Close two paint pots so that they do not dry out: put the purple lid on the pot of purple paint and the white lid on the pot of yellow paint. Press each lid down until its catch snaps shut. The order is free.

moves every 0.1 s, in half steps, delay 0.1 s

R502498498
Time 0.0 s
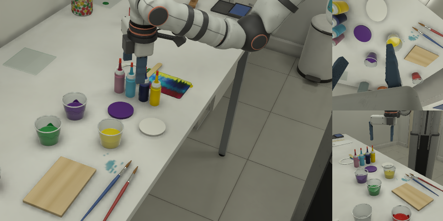C538 R497663487500600500534500406096e561628494

R504500499500504502500
R504500499499512504500
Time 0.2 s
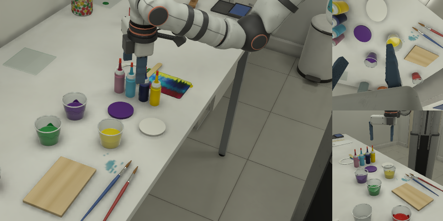C538 R497663487500600500533500405096e562628494

R508502500501520504500
R511502498501526506500
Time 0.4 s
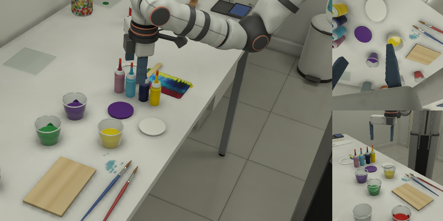C538 R498663487498600500525501403096e563629494

R513502499500532508500
R512504500500532508500
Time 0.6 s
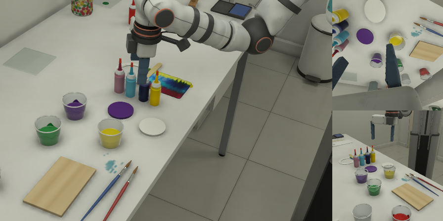C538 R499664487495600501513501401096e565630494

R512504500500532508500
R512504500500532508500
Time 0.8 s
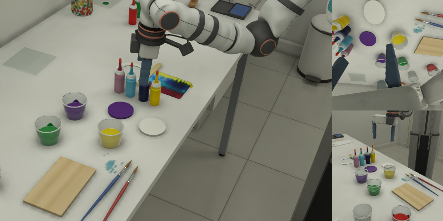C538 R500664487491600501501502400096e568631493

R512504500500532508500
R510502500500532508500
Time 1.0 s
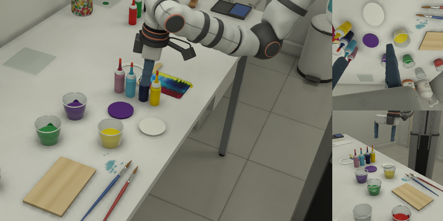C538 R501665487488599503488501401096e571633493

R510502500500530508500
R510504500499526506500
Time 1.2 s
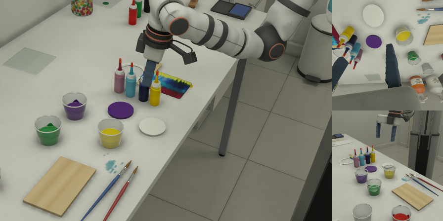C538 R502665487486599505476501403096e573633492

R506504499499518504500
R504502499502512502500
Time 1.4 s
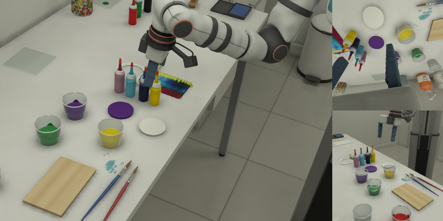C538 R503665488484599505468500405096e574634492

hold
R502500498500502500500
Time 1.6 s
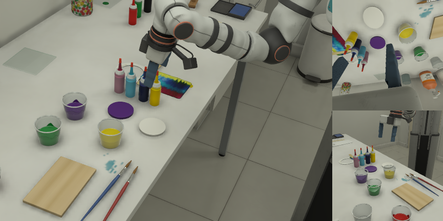C538 R503665488484599506466500406096e575634491

hold
hold
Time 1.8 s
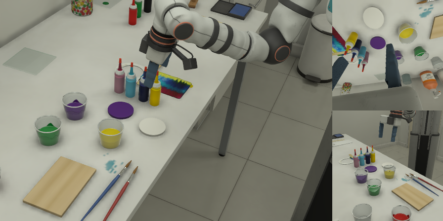C538 R503665488484599506465500406096e575634491

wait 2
R503498496
hold
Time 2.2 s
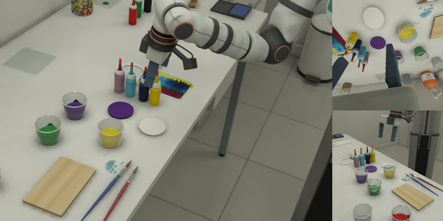C538 R503665488484599506465500406096e575634491

hold
hold
R502504498
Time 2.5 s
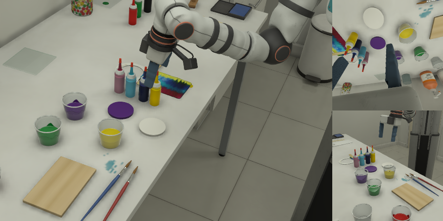C538 R503665487484599506465500406096e575634491

R502514498e502516500
R502526498e500532500
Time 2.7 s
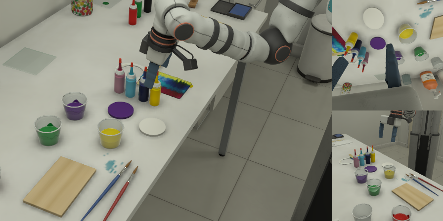C538 R503667487484599506465500406096e575635491

R500538498e500540502
R500548498e504542503
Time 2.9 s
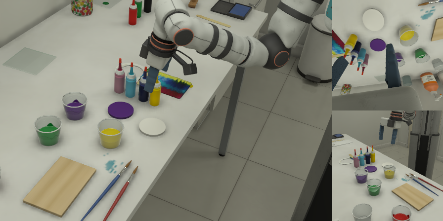C538 R503671487484599506465500406096e575639491

R502550500e505542503
R502544498e504540503
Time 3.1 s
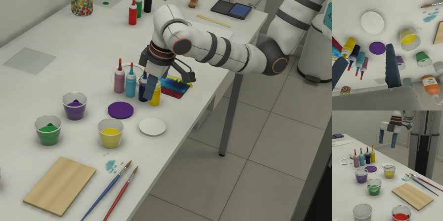C538 R503677487484599506465500406096e576644491

R502534498e500538500
R500534498e500538500
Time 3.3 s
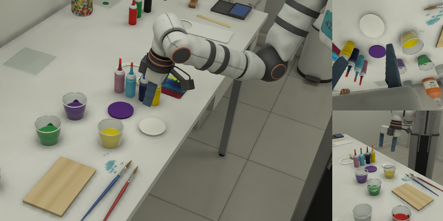C538 R503682487484599506465500406096e576648491

R500536498e500540500
R500538498e500542502
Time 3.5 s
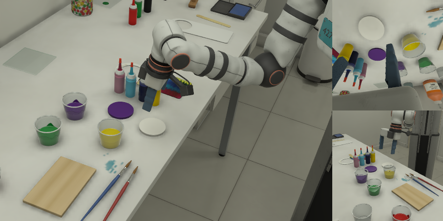C538 R503686487484599506465500406096e575653491

R502538498e500542502
R502540500e502542502
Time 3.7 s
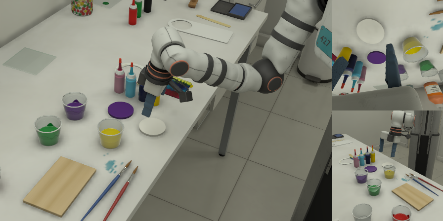C538 R503690487484599506465500406096e575658491

R502540498e502540502
R500536498e500538500
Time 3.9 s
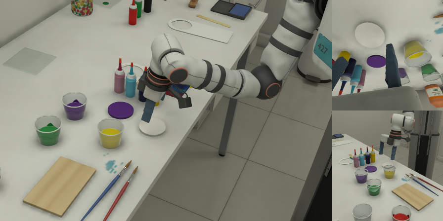C538 R503695487484599506465500406096e576662491

R500524498e496536499
Re498522500
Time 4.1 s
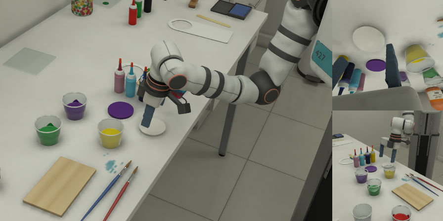C538 R503698487484599506465500406096e575664491

hold
hold
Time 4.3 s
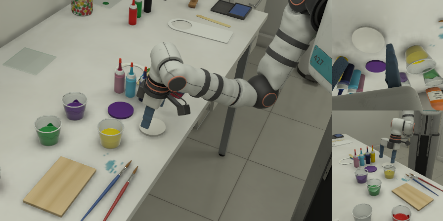C538 R503698487484599506465500406096e575667491

hold
hold
R504522499
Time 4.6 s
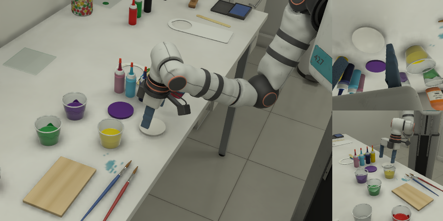C538 R503698487484599506465500406096e575667491

R508540500
R506538499500498502500
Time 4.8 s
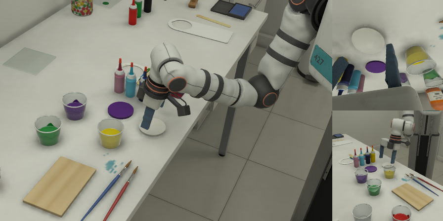C538 R504702487484599506465500406096e577667491

R504528499
R502516498
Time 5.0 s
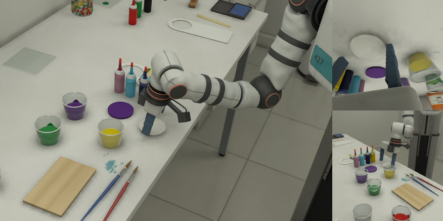C538 R504706487484598506466500406096e578668492

R500508498
hold
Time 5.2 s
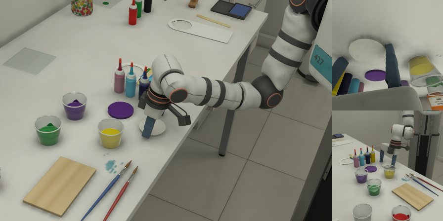C538 R504707487483598506466500406096e578668492

hold
R502498500500500500460
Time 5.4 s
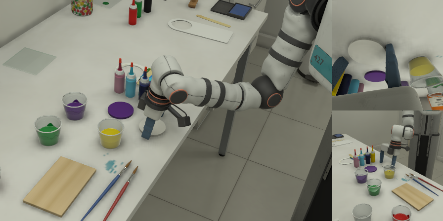C538 R504707487483598506466500406096e578668492

R502498500500500500460
R500500498500500500460
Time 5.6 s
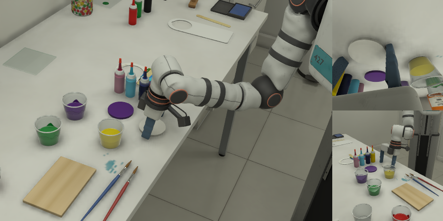C538 R504707488483598506466500406084e578668492

R500500498500500500460
R500498498500500500490
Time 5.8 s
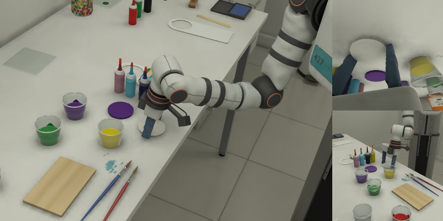C538 R504707487483598506466500406074e578668492

R500482498500502500490
R498462498500504500490
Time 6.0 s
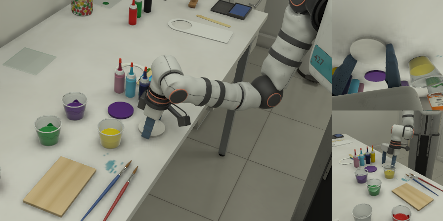C538 R504707487484598506466500406073e578668492

R491438494500514500500
R480422490500526500500
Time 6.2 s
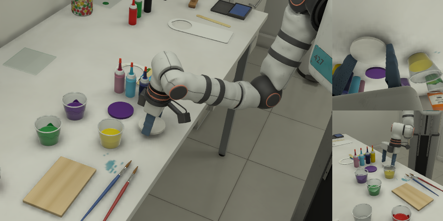C538 R504703487484598506465500407073e577668492

R455428480500532500500
R433446470500534500500
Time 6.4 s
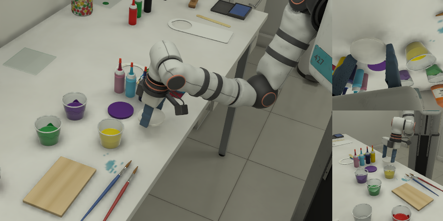C538 R500692486484598508453500412073e568663487

R418468462500534500500
R414484462500532502500
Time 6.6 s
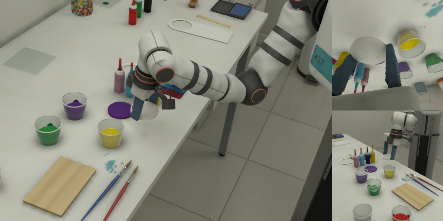C538 R492687482486599510441500419073e559657484

R423494466500530502500
R437498470500524502500
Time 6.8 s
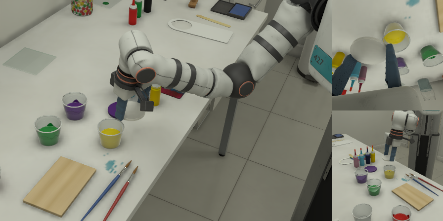C538 R482686478488598512432501427073e551649481

R455500480500516502500
R474500488500510502500
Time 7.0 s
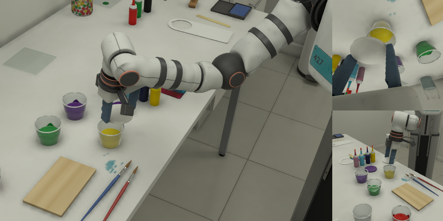C538 R476686475489598514426501433073e546643480

R489500494
hold
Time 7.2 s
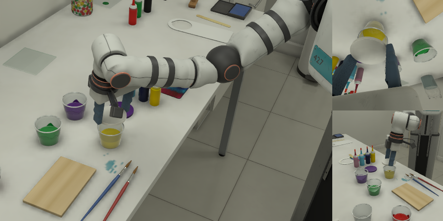C538 R473686475489598514424501436073e545641480

R502500498500500502500
hold
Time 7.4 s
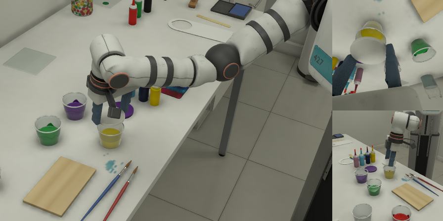C538 R473686474489598514424500436073e545641480

hold
R508520493505500505500
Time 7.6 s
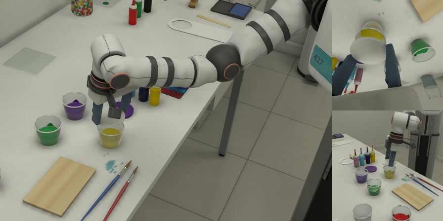C538 R473687474489598514423500436073e545641480

R511536488512500511500
R508530491511500508500
